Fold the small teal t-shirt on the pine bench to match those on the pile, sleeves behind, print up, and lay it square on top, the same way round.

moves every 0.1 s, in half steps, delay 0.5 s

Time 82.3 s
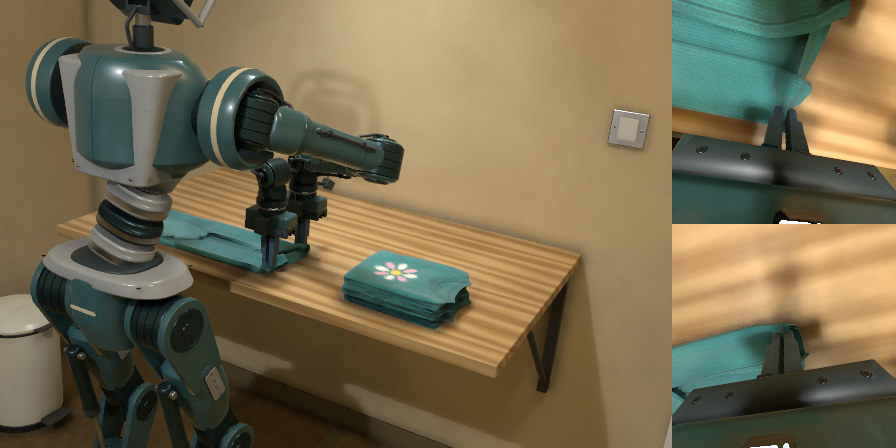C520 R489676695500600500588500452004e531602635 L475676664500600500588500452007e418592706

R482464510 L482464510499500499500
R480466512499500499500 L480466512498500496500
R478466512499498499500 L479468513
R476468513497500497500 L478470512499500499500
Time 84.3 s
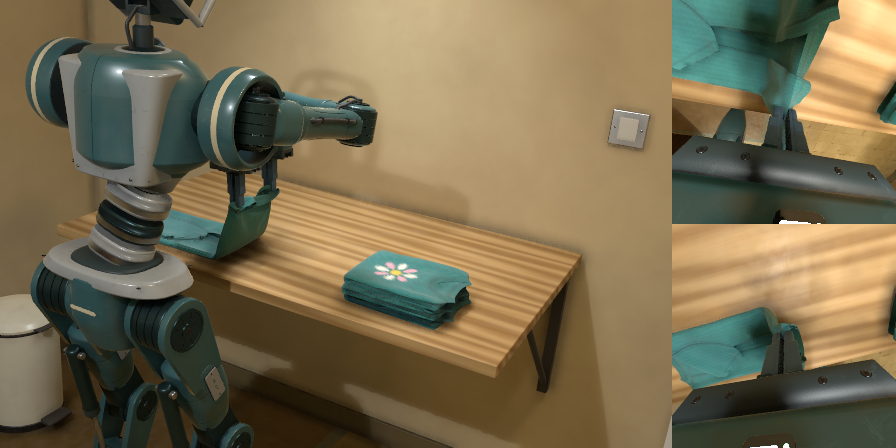C520 R469647706507600495587491452004e517590654 L454647675507600496588492452006e392575722

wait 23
R496494502 L496496502500500497500
R490490504 L492490503
R483484509 L485484507
R478480512 L479478510
R475476515499500499500 L473476513
R471474516 L472476515499500499500
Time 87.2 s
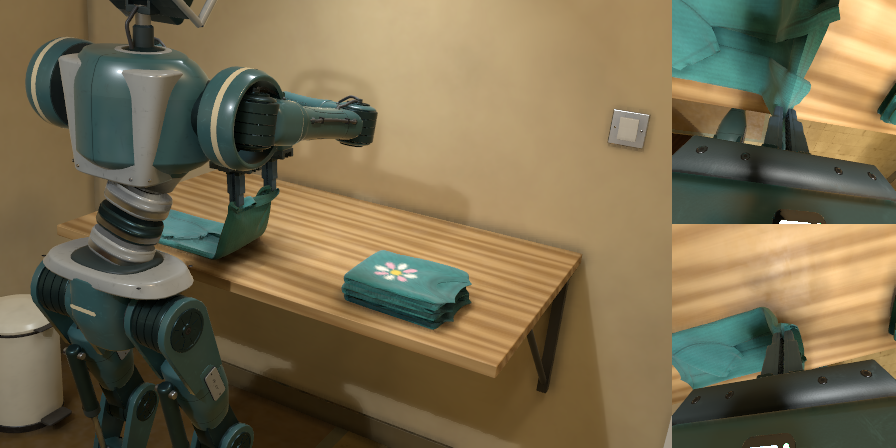C520 R469647706507600495587491452004e517590654 L454647675507600496587492452006e392575722

R468474516 L469476515
R469476515501498499500 L468476516
R468480516500498497500 L469478518499500499500
R468482519 L468482516
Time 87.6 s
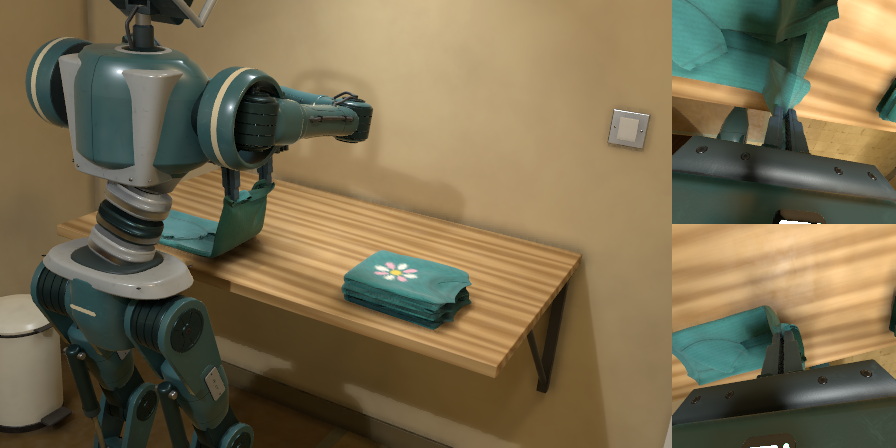C520 R465643708508600495587491452004e513588657 L450643677508600496587491452006e386572724

R466482518 L466484518500500497500
R468482516499500499500 L466484518e449486501
R466484518 L466484518499500499500e449488498
R465486519500500497500 L466486518e449494498
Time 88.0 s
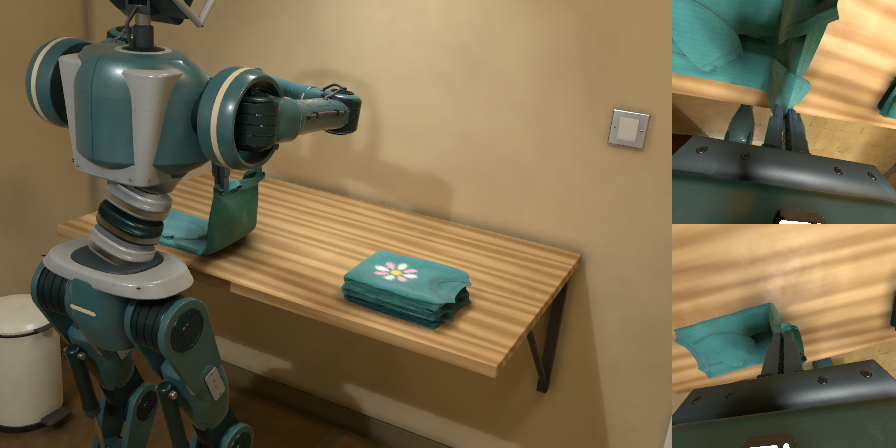C520 R458638712509599495588490453003e507585662 L443638680509599495587489452006e377570725

R468488519500500497500 L466490518499500499500e449498495
R471490516500500497500 L471492516
R476494513 L478494512499500499500
R483494509 L485494507
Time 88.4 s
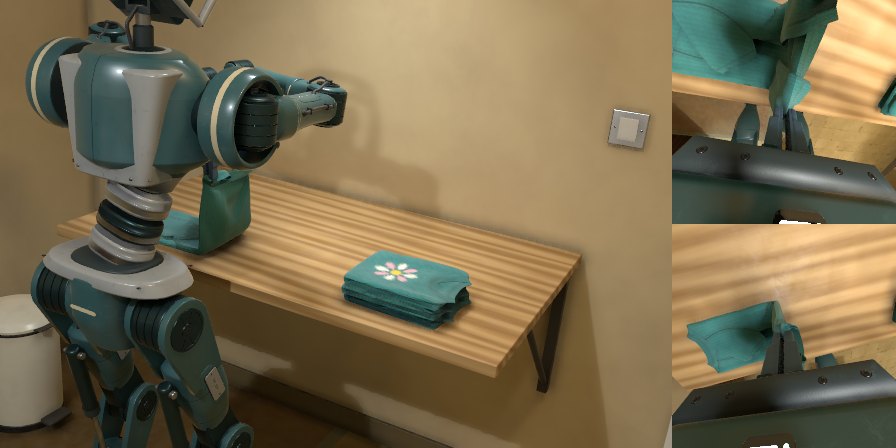C520 R451634716510599494587488453003e499582666 L436634684511599494587487452006e366568725

R493498504500500500500 L492498503
L497500503
R500500500
L500500500
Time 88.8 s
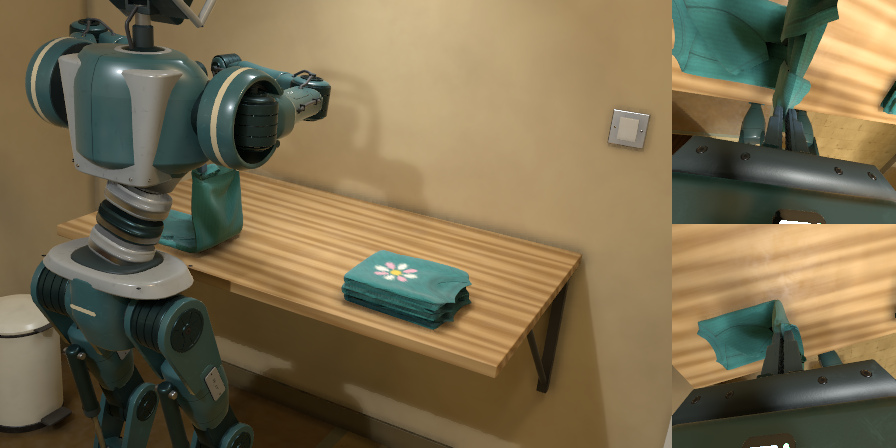C520 R445632719512599494587487453003e491581668 L430632687512599493587486453006e356568724

hold
hold
hold
hold
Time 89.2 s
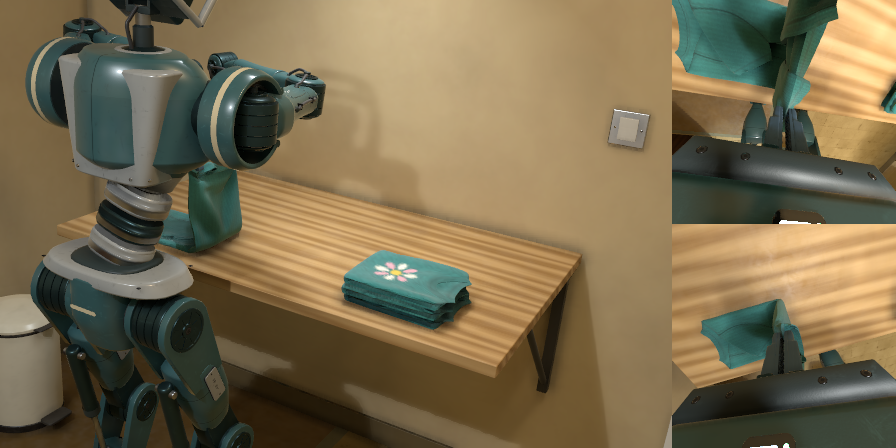C520 R444632720512599493587487453003e489580669 L429632688513599493587486453006e355568724

R503500500 L503500500 B500502500
R506500497 L506500497 B500503500
R507500496 L507500496 B500504500
R510500496 L510500496 B500505500
R511500494 L513500493 B500506500
R513500493 L513500493 B500508500
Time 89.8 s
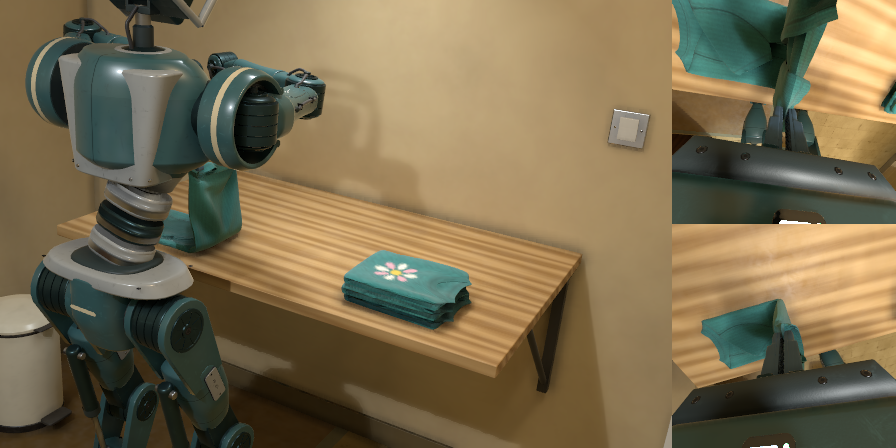C520 R444632720512599494587487453003e489580669 L429632688512599493587486453006e355568724

R514500491 L515500493 B500509500
R517500491 L517500491 B500510500
R518500490 L518500490 B501511499
R522500488 L521500487 B501512499
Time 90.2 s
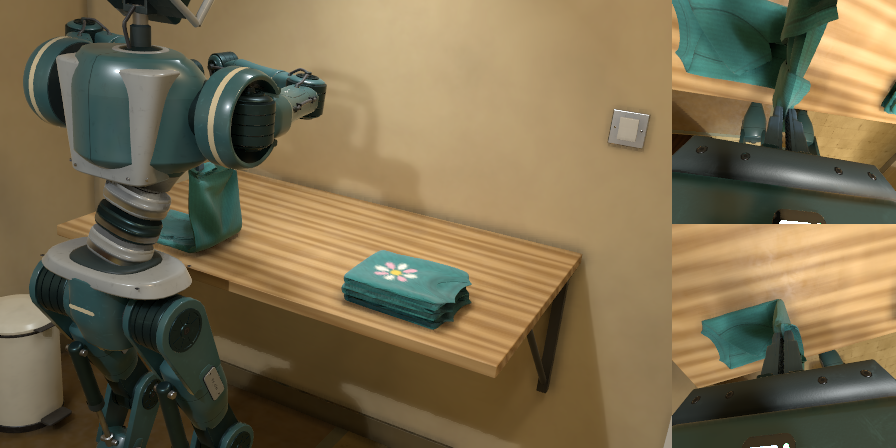C520 R444632720512599494587487453003e490580669 L429632688512599493587486453006e356567725

R522500488 L522500488 B500512500
R524500487 L524500487 B500513500
R524500484 L525500485 B500514500
R525500485 L525500485 B500515500
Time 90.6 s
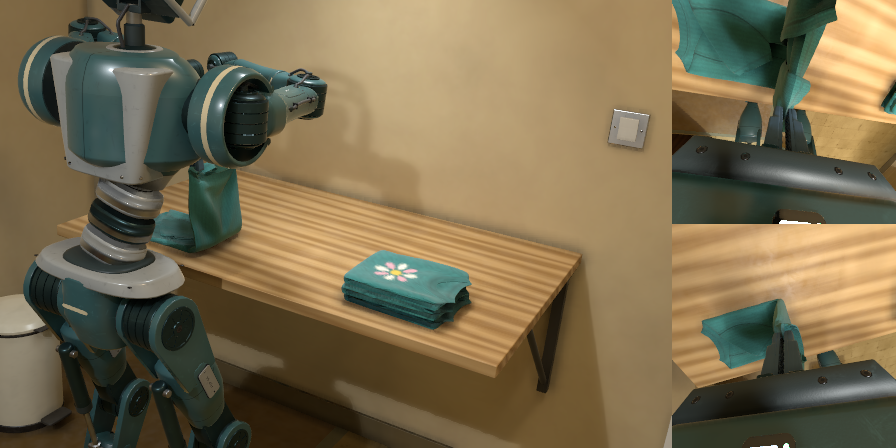C520 R444632720512599494587487453003e490581670 L429632688512599493587486453006e357567728

R527500487 L527500487 B500516500
R528500485 L528500482 B500517499
R529500484 L528500482e537492496 B500517499
R529500484 L529498484 B500517500
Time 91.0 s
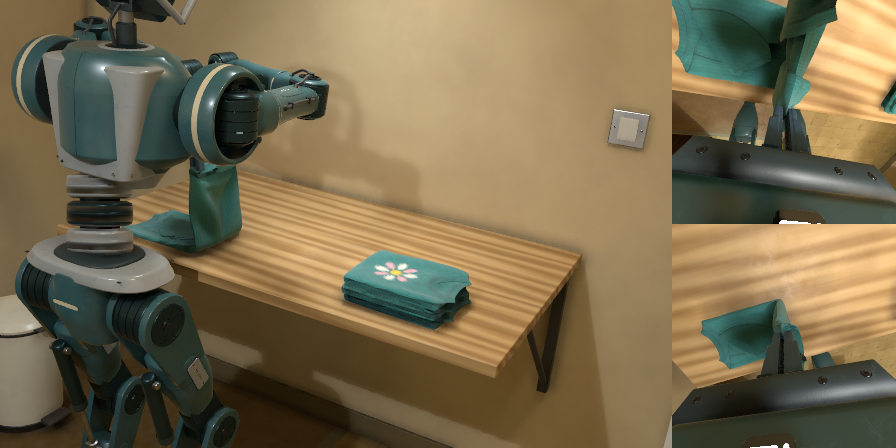C520 R444632719512599494587487453003e491581670 L430632688512599493587486452006e359567731

R529500484 L529498484 B500517500
R528500482 L529500484 B500517500
R531500482 L531500482 B501517500
R531500482 L531500482500498497500 B501517500
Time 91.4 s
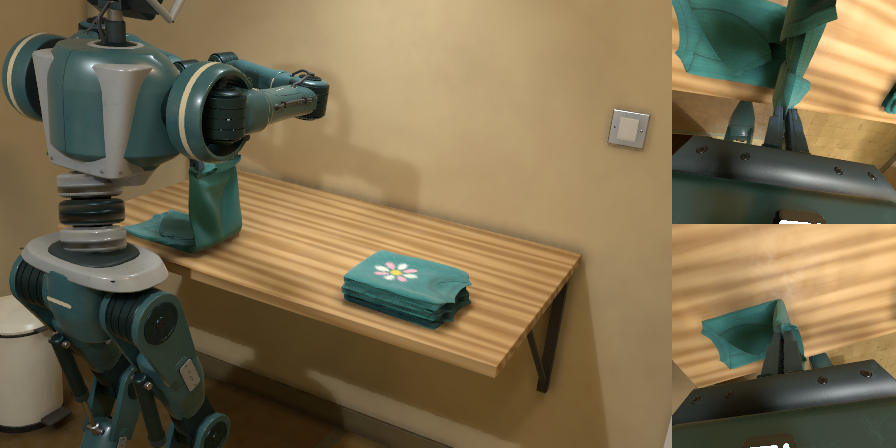C520 R444632720512599494587487453003e491581670 L429632688512599493587486452006e361567733

R531500482 L531500482 B500518499
R529500484 L529500484500500500500 B500518499
R528500482 L529500484 B500517500
R529500484 L529500484 B500516500
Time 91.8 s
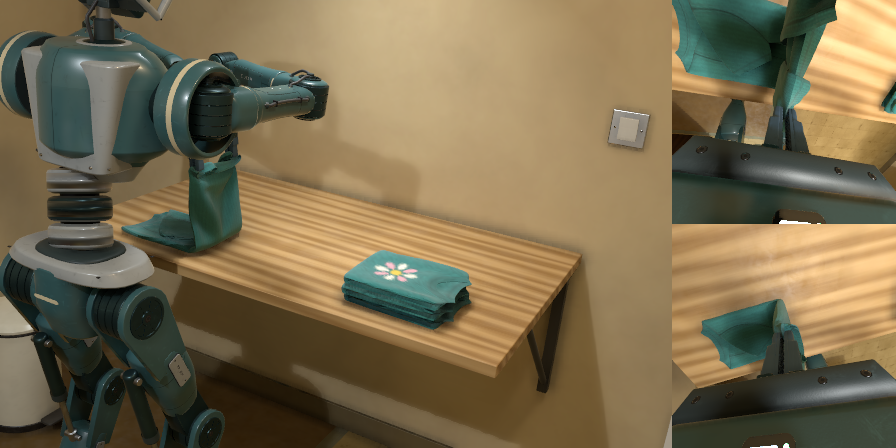C520 R444632720512599494587487453003e491581670 L429632688512599493587486452006e362566736

R529500484 L529500484 B500516500
R527500484 L527500484 B500516499
R524500487499498499500 L524500487 B500515500
R524500487 L524500487 B500514500
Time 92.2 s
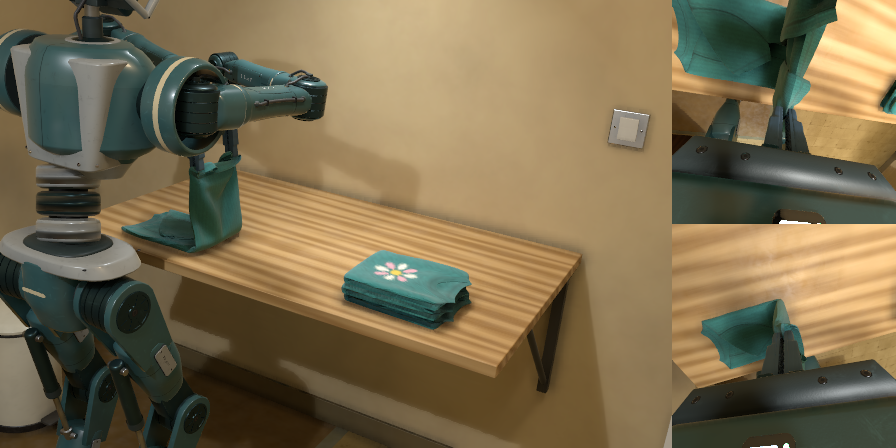C520 R444632720512599494587487452003e490581669 L429632688513599493587486453006e364567738

R524500487 L524500487 B501513500
R522500488 L524500487 B501513499
R521500490 L521498490 B500512499
R518500490 L518498490 B500511500
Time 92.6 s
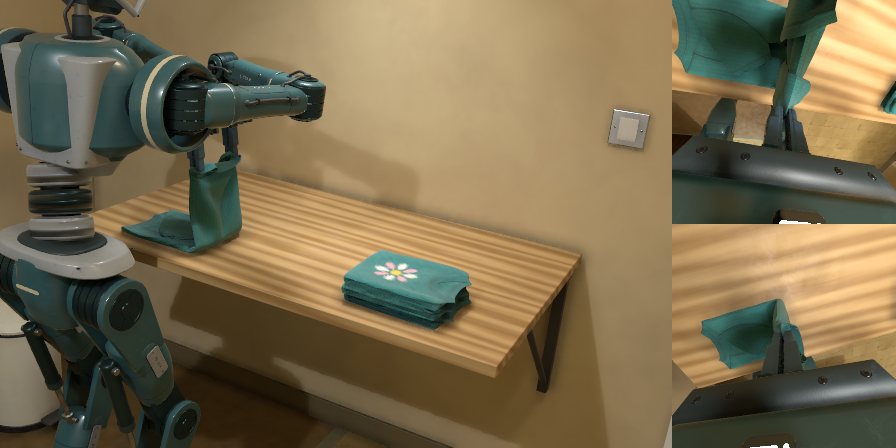C520 R444632720512599493587486453003e489581668 L429632688512599493587486453006e365567739

R517500488 L515500490 B500510500
R514500491 L517500491 B500509500
R514500494 L514500494 B500507500
R511500494 L510500493 B500506500
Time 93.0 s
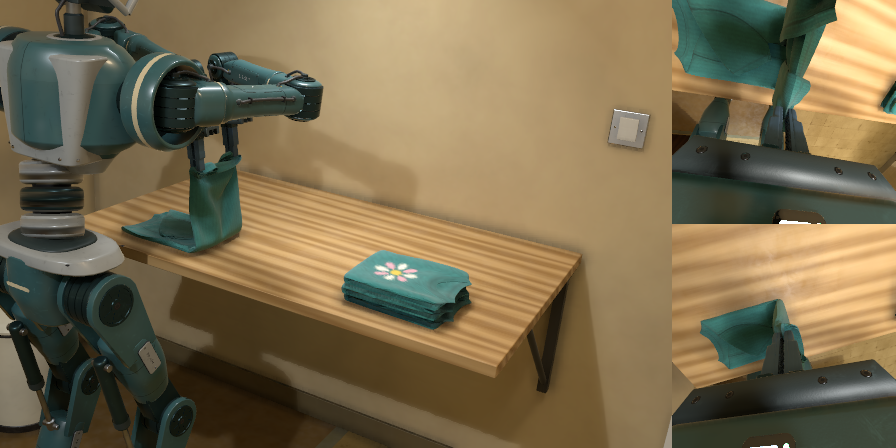C520 R444632720512599493587486453003e488581668 L430632688512599493587486452006e365567739

R508500494 L508500494 B500505500
R506500497 L507500496 B500504500
R504500498
R504500498 B500501500
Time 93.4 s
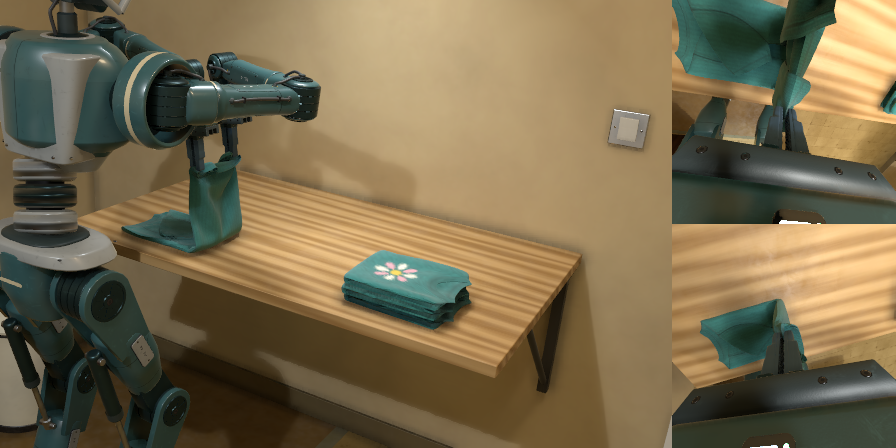C520 R444632720512599493587486453003e487581667 L429632688513599493587486452006e365567739

hold
L500500500
hold
hold
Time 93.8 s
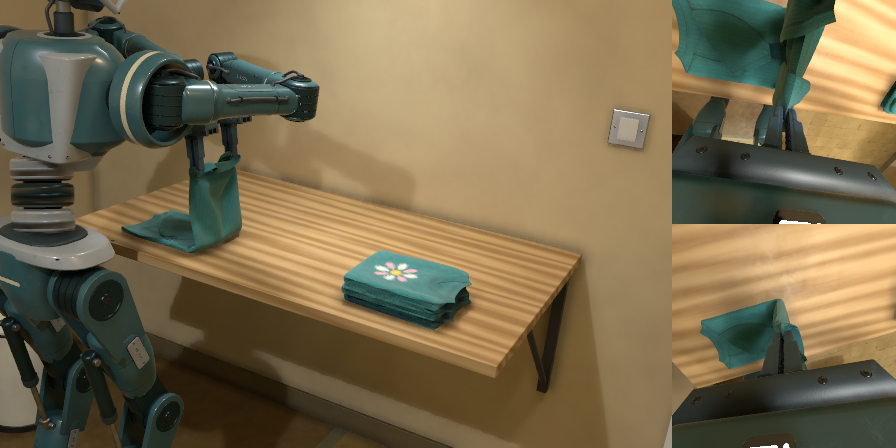C520 R444632720512599493587486453003e486581666 L429632688513599493587486452006e365568739

hold
R496500502 L496500502
R490502504e493486510 L490500504
R486502509499500499500e488484516 L486502509499500499500
R482502510500500497500e485484519 L482502510
R476504513500500497500e479488524 L476504513500500497500
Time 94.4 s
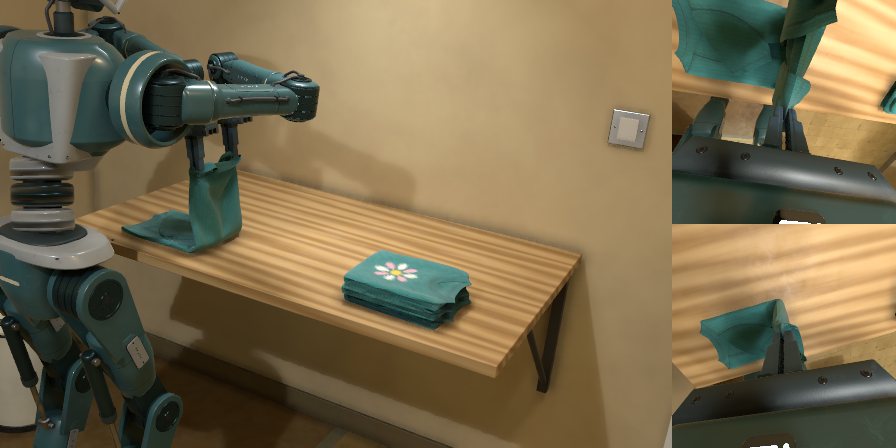C520 R444632720512599493587486453003e486581666 L429632688513599493587486452006e365568739

R472508515498500496500e478496526 L472508515500500497500
R469508518 L469508518497500497500
R468510519498502496500 L466510521497500497500
R465512519498502496500 L465512519497500497500
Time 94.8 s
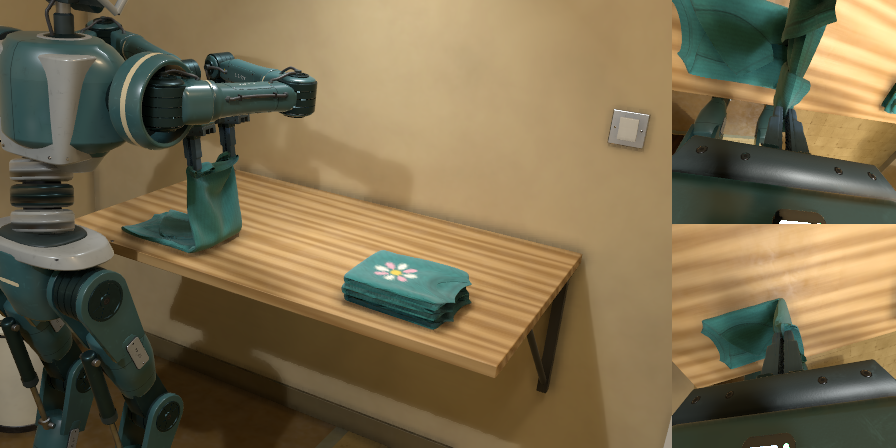C520 R441632721513599493587485453003e484579669 L427632690513599493587485453006e362568741

R465514519498500496500 L465514519497500497500
R465516519498500496500 L465516519498500496500
R465518519 L465518519
R465520519497500497500 L464520518497500497500
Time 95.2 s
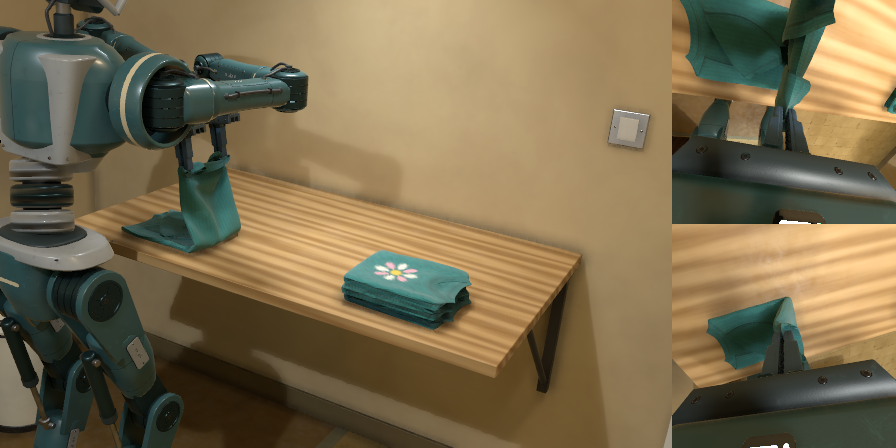C520 R435634725516598491586482453003e478579675 L420634693516598492586482453006e354569745

R468524519 L465524519497500497500
R468526519498500496500 L466526518
R469524518 L469526518500500497500
R471524516498500496500 L471526516498500496500e459508505
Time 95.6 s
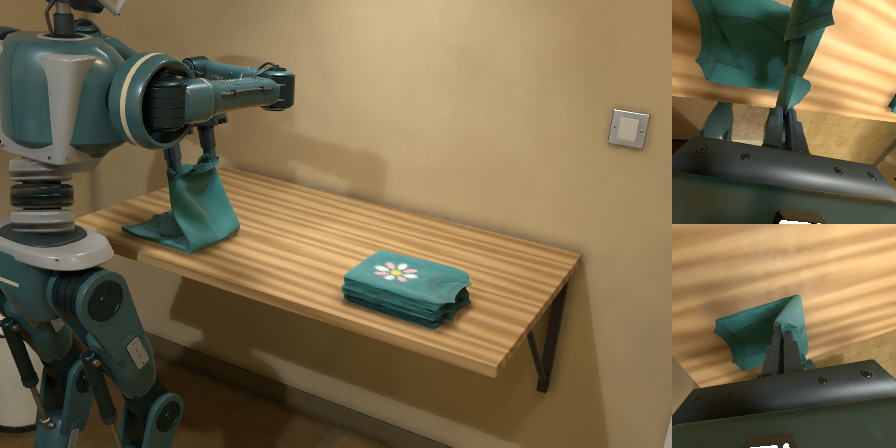C520 R428637728518598490586479453003e473580680 L414637697518598490586479453006e347571748

R472528515 L471526516e460510504
R472532515498498496500 L472530515497500497500e460516504
R475534515 L473534513497500497500
R475532515498500496500 L475532515498500496500
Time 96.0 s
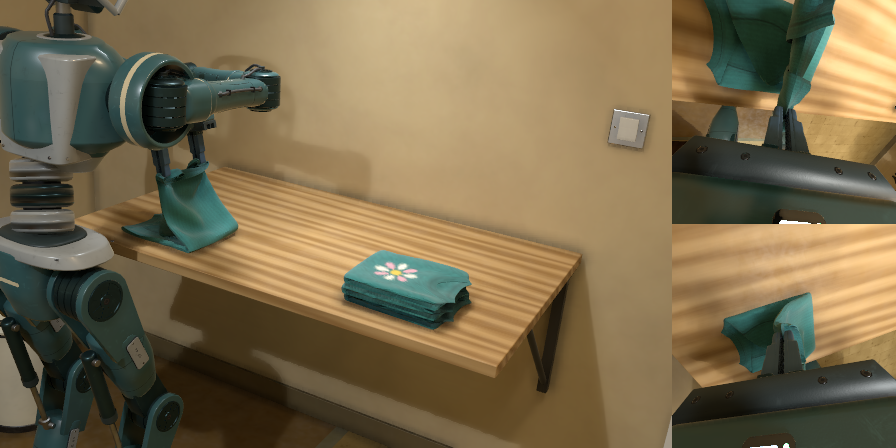C520 R420642732521597488585476453003e463583686 L406643701520597489585477453006e335575751

R476536513 L475536512498500496500
R478536512498500496500 L478536512
R482536510 L480536512497500497500
R483536509500500497500 L483538512498500496500
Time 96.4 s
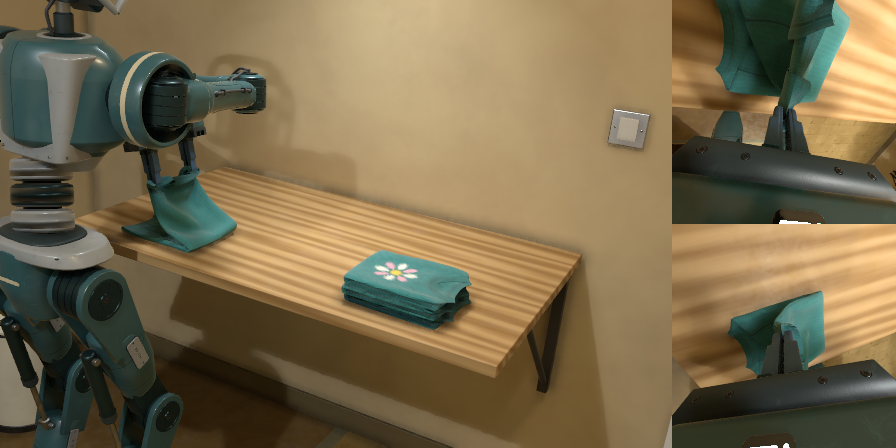C520 R415649736523596487585473454003e455585690 L400649704523596487585474454006e326578751

R485538510498500496500 L483540509
R485540507 L485540507500500497500
R487538507499500499500 L487538507497500497500
R489536506499500499500 L489536506497500497500
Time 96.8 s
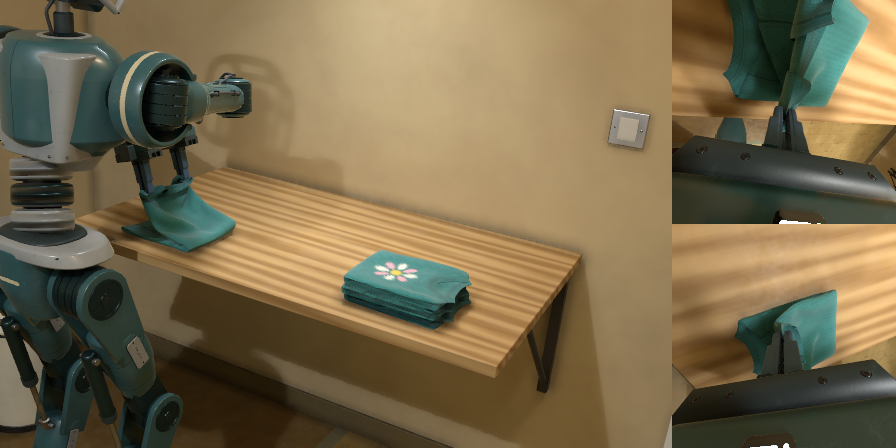C520 R410656738526596486584470454003e447590692 L395656706526596486584471454006e319583751

R492532506498500496500e469528498 L492530506
R493528504 L493526504500500497500
R496524502 L494524503
R499518501 L496520502499500499500
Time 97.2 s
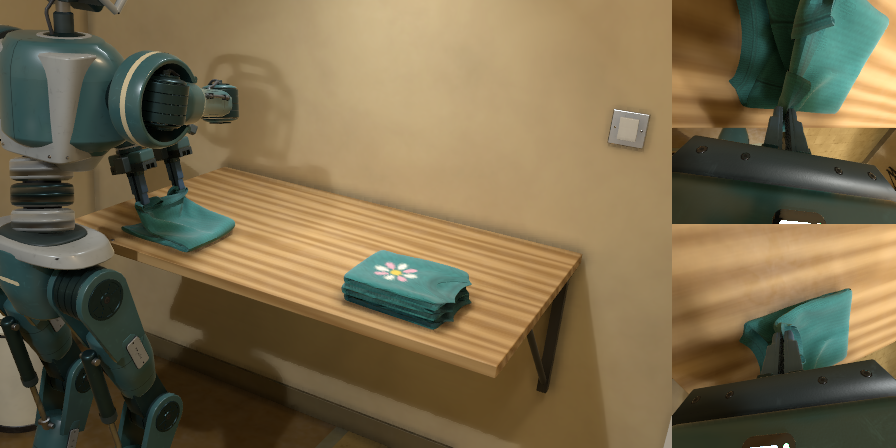C520 R407665740528595484583468455003e439594693 L392665708528595485583468455006e314588750

R497514500 L499512501
R499506501499500499500 L499506501
R499502501
hold
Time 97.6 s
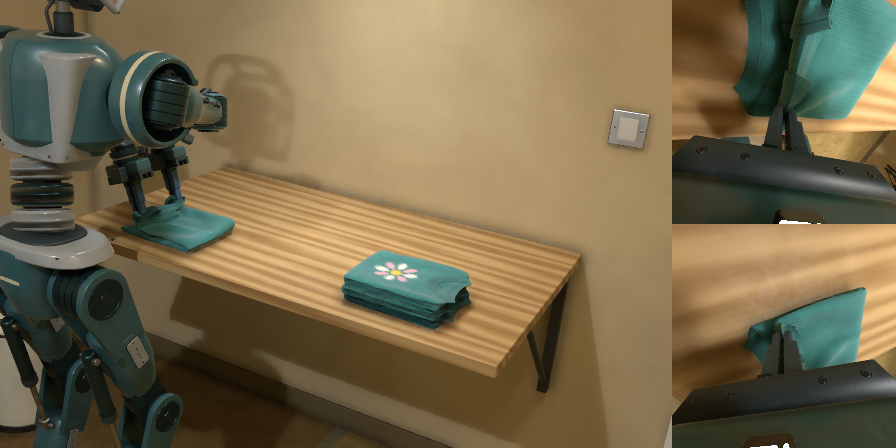C520 R405670741529594484583466455003e435598693 L391670709529594484583467455006e312590749

hold
R503500500504500504516 L501498499503500503514
R506498497507500507531 L503498497503500506529
R507498496506500508500 L506498497504500507500
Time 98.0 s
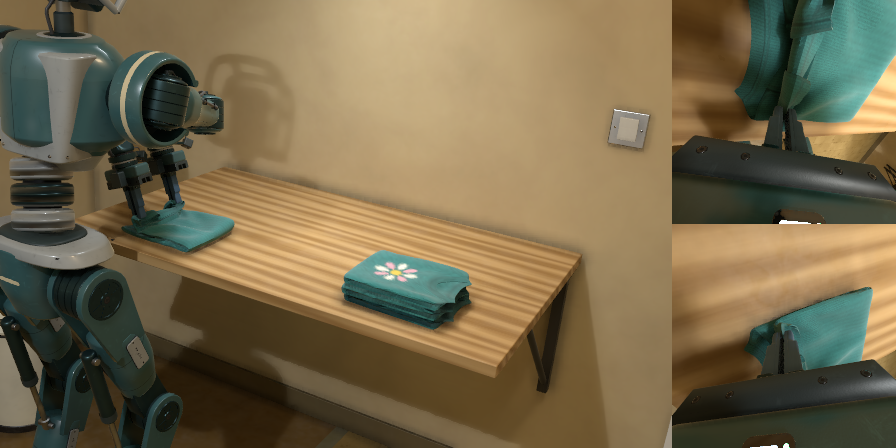C520 R405672741530594483582466455003e432600692 L390672709530594484583466455006e311592749

R506498497506500508531 L506498500504500507534
R504498498504500507500 L504498498504500510500
R504498498503500508528 L504498498504500510531
R504500498504500510500 L504498498504500507500
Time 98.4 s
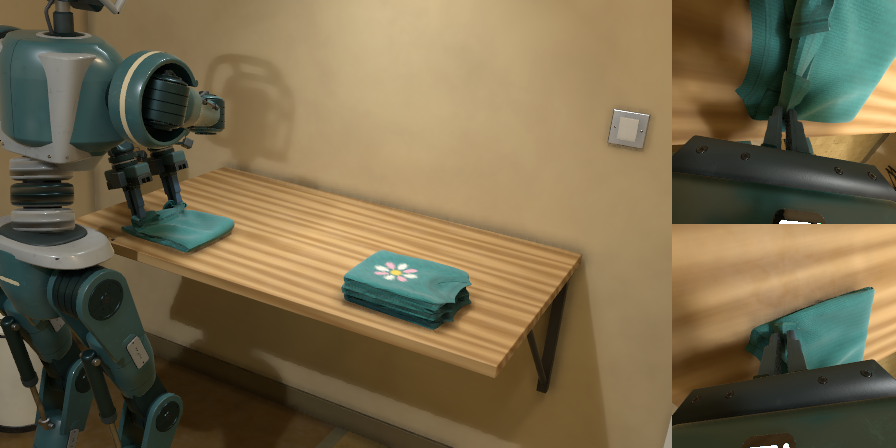C520 R405672741528595486583469454019e436599692 L391672709528595485583468454016e313592749

R506500497504500510520 L504500498504498507523
R506500497504498507500 L503500497504500510500
R506500497504500507500 L503498497504500510500
R506498497506500508500 L504498498504500507500
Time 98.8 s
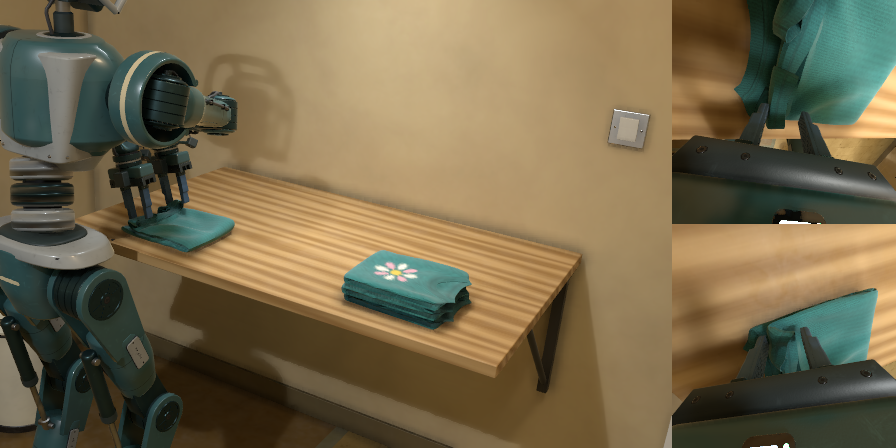C520 R406672740522597489585475453055e442599691 L392672709522597488585475453052e318591750

R503498497503500508500 L504498498504500507500
R501500499503500506500
L500500500
R501500499500500500500 Le506494500
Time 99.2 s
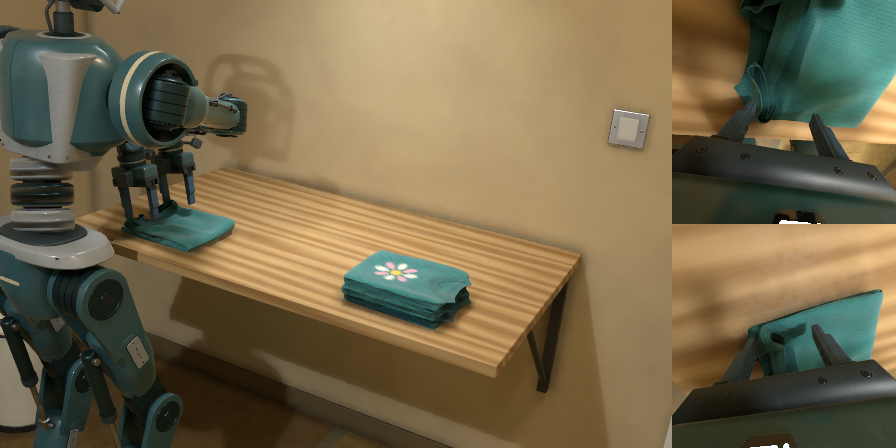C520 R407672740517598492586481453075e446599690 L392672708516598491586481453075e322591750

hold
R501500501
hold
hold
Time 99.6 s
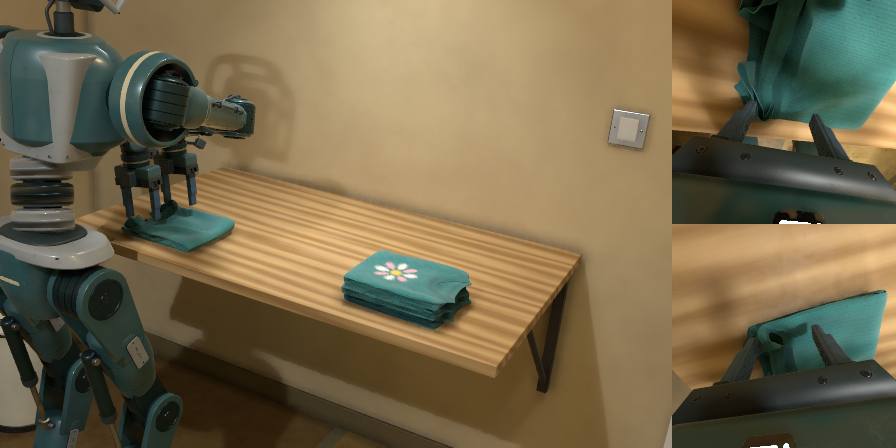C520 R408672739512599494587487453075e451600688 L393671708513599493587486453075e326591750

hold
hold
R499502499501500501500 L500502500500500503500
R497506500502500504500 L499506501503500506500
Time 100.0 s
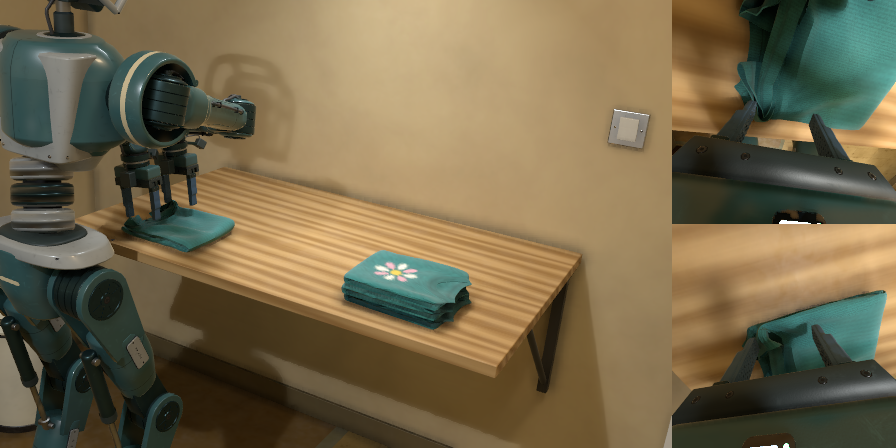C520 R408672739512599494587487453075e451600688 L393672708513599493587486453075e327590750

R496508502503500506500 L496508502506500508500
R494510503504500510500 L494510503507500510500
R492510503506500511500 L494510503506500511500
R492510506506500511500 L493510504506500514500
R490508504506500511500 L490508504507500513500
R489506506504500510500 L489504506504500510500
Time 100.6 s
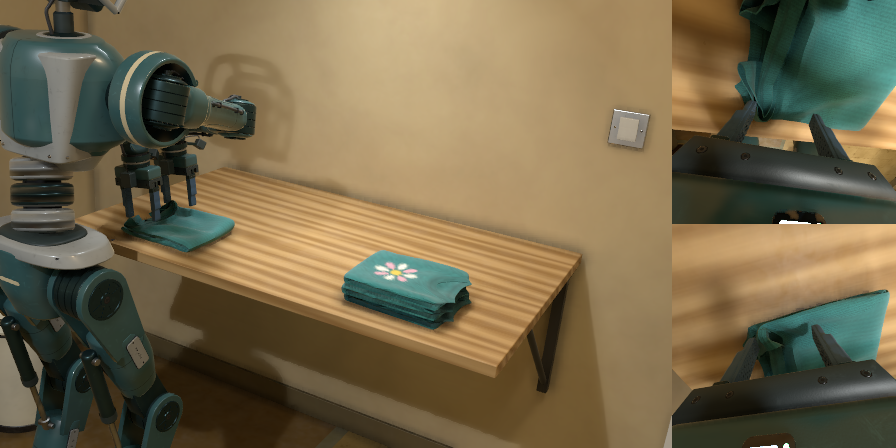C520 R408672739510599495587489452075e452600688 L392672708510599494587489452075e329590750

R487502507503500508500 L487502507503500506500
R486502509503500506500 L486502509503500506500
R485502507503500506500 L485502507503500506500
R485502507503500506500 L486500506503500506500
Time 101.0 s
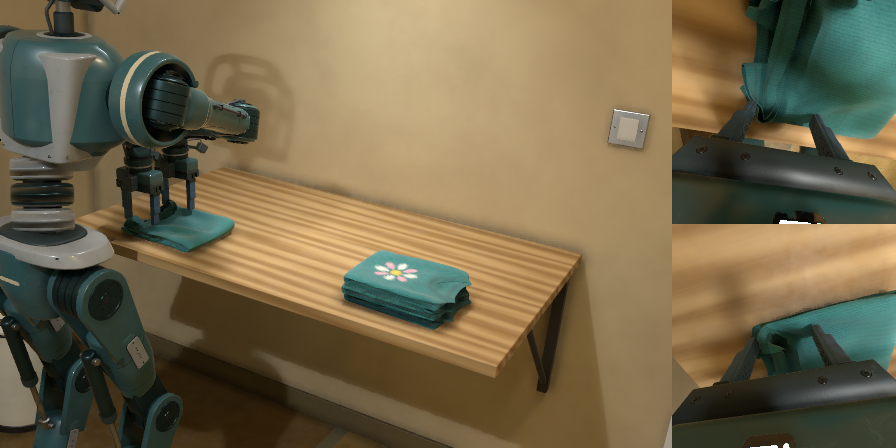C520 R406674740504600498588496452075e454602686 L391674709503600499588497452075e333590750

R485500507503500506500 L485500507503500506500
R485500507 L486500509
R486502509503500503500 L486500509503500503500
R487502507503500503500 L487500507
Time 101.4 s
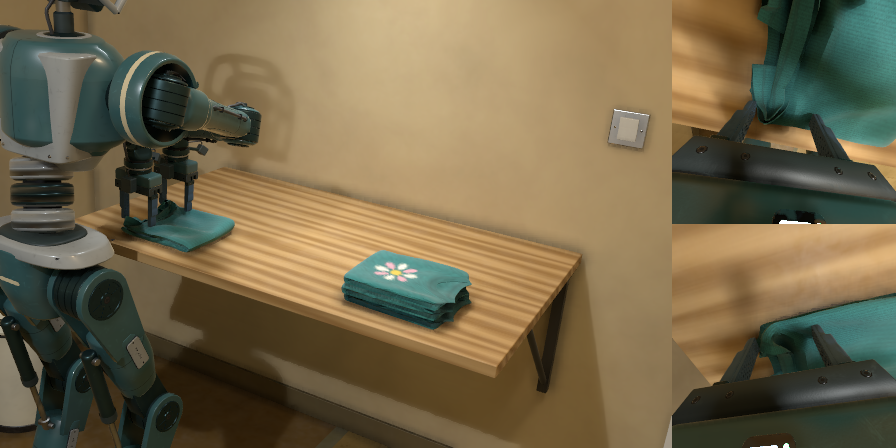C520 R404675741498600501588503452075e454603686 L389675710497600502588503452075e334590750

R487500507502500504500 L486500506502500504500
R485498507 L485500507
R485500507503500503500 L486500509502500504500
R486500509503500503500 L486500509
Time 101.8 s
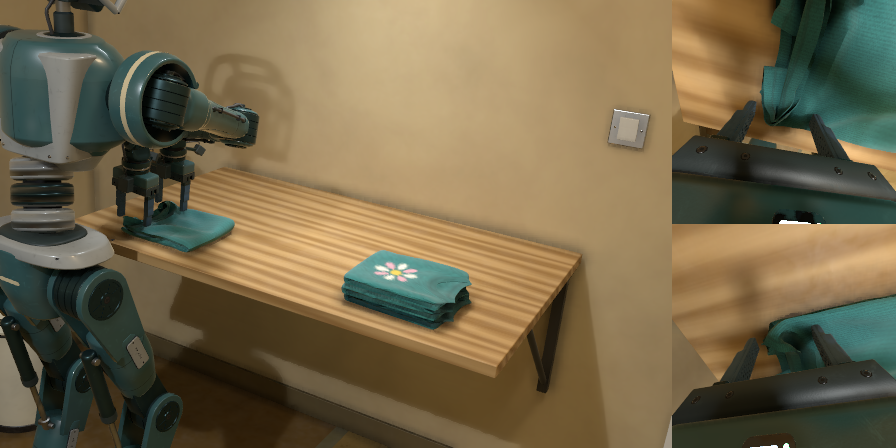C520 R400675743494600503588507452075e453604686 L386675712493600503588507452075e333589750

R487500507 L487500507
R487500507500500503500 L486500506501500501500
R485500507502500504500 L486500506502500504500
R487500507 L487500507502500504500
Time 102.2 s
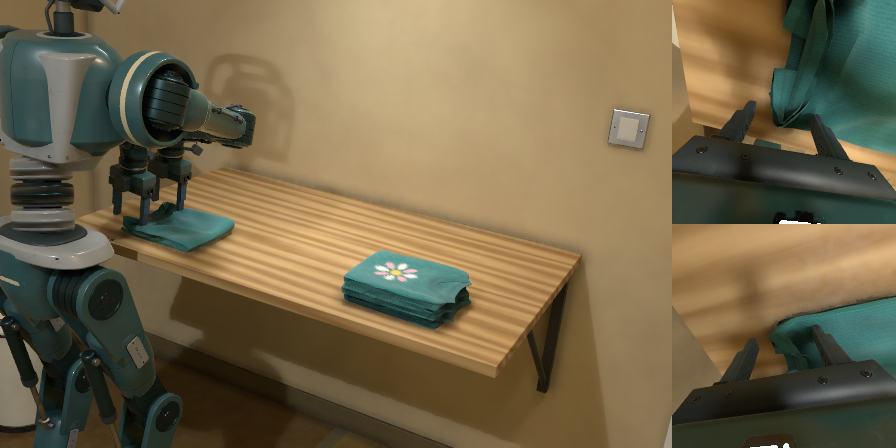C520 R398675744492600504587509452075e450604687 L383675713491600505587510452075e331588750

R487502507501500501500 L486500509
R486502509501500501500 L485500507501500501500
R485500507503500503500 L485502507503500503500
R486500506 L487502507
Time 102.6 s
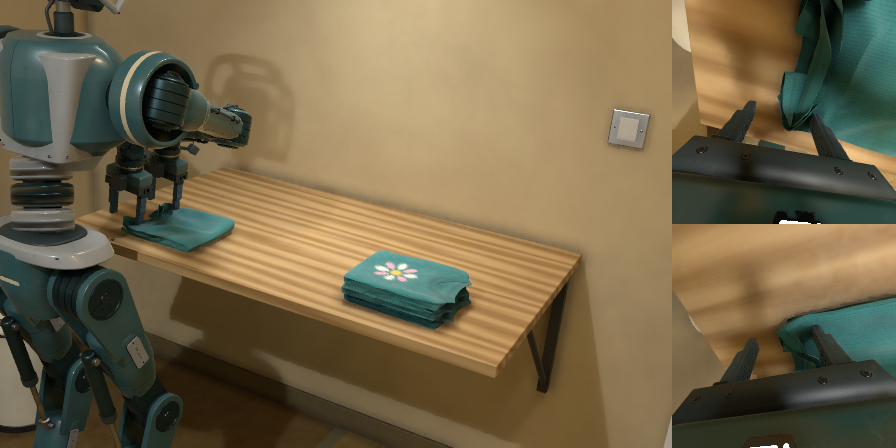C520 R395675746490599505587511452075e448605687 L380675715490599506587512452075e329588750

R487502507501500501500 L487500507
R486502509500500503500 L486500509500500503500
R485502507 L486502509
R487502507501500501500 L487502507
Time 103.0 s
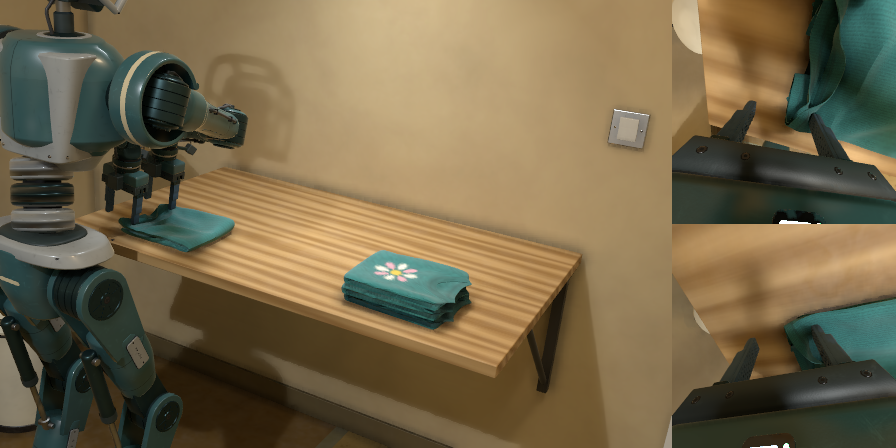C520 R391675748488599506587514453075e445605688 L376675717488599507587514452075e327587751

R489500506 L489502506501500501500
R489500506501500501500 L490500504
R492500506 L492500503
R494502503 L494500503501500501500
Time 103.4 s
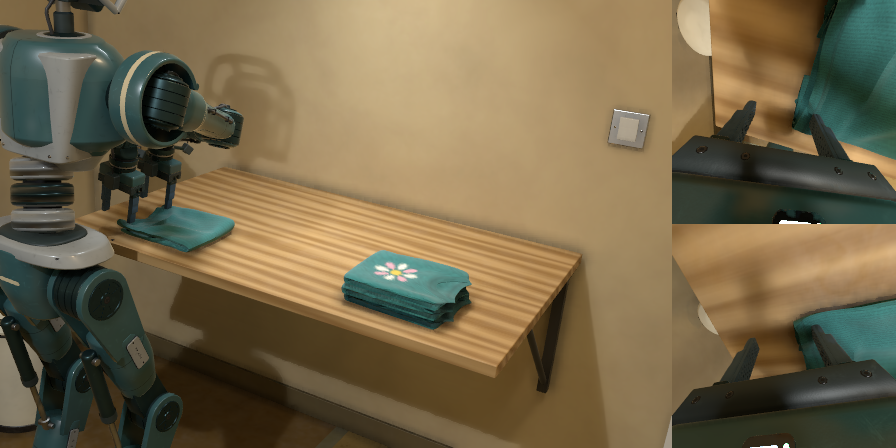C520 R388676750486599507587516453075e442606689 L373675718486599507587516452075e324587751

hold
R500500500
hold
hold
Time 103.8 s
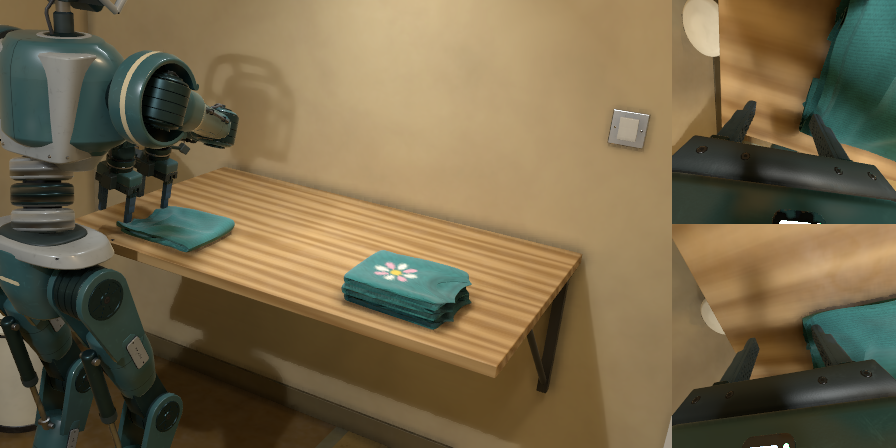C520 R386676751485599508587517453075e441606689 L371676719485599508586517453075e323586751

R500492500500500500492 L500492497500500500491
R500482497501500501475 L501484496500500500473
R503474494 L504476496499498499500
R507470493500498500481 L508472494499498499482
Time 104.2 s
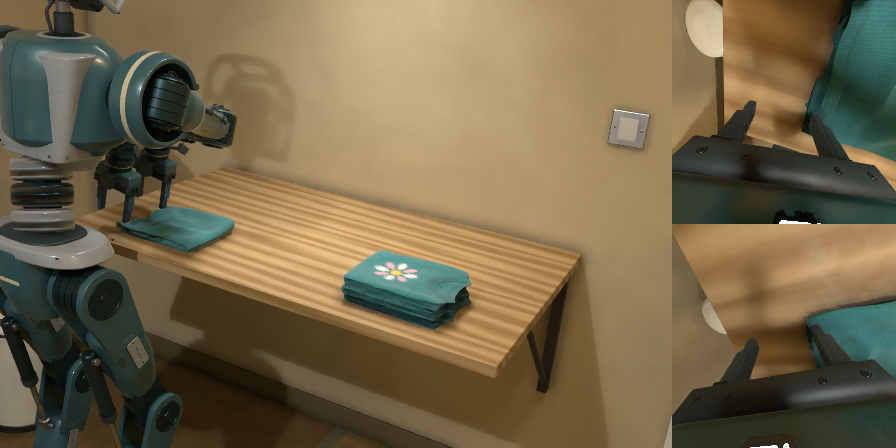C520 R385676751485599508586517453075e440606689 L371676720484598509586518453075e323586751

R513472490 L518472490500500500500
R521474487500500500500 L527476484
R536480479500500503500 L539480479
R548482474500500503500 L546482475500500503500
R555486472 L553486471e571496493
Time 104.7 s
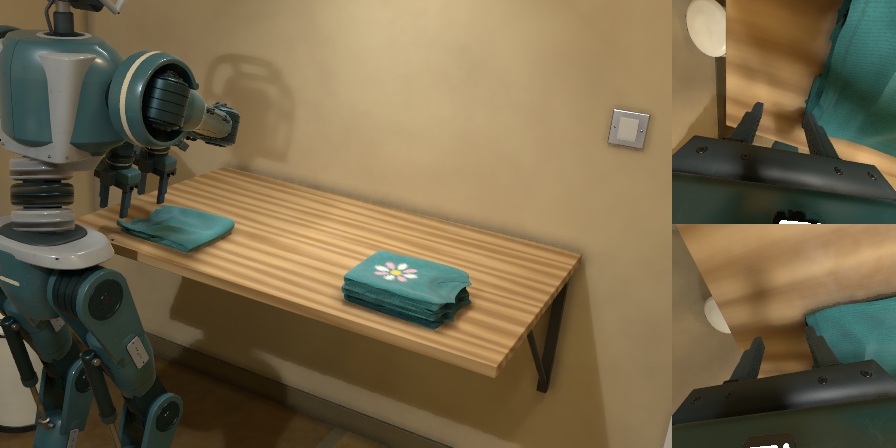C520 R386672750485598509586518453049e443604689 L371672719485599508587517453048e322584751

R556490471501500501500 L556490471
R555496469 L556494471501500501500
R553498471 L552498472
R552500472499500501500 L552500472
